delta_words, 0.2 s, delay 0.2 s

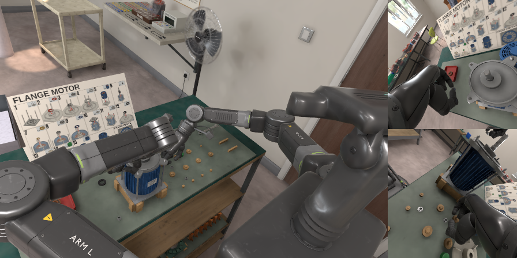R 40 761 716, 0 100 0, -73 0 -68, 6, tips 17 32 107, 18 62 108, 6 43 74, -10 40 66, -21 39 60. L -107 595 502, 1 100 0, 96 0 -29, 0, tips 17 -35 106, 19 -56 107, 6 -43 68, -10 -41 61, -21 -40 55. Base. Camera 1664, 11 62 77, 99 -17 0

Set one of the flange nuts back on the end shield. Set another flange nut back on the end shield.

R down 1 away 1 tipaway 0t500500501i500500500m500500500r500499500l500500499 L right 34 down 6 away 13 ccw 12 open 1t500498499i500502499m500500500r500500500l500500500 B500500500
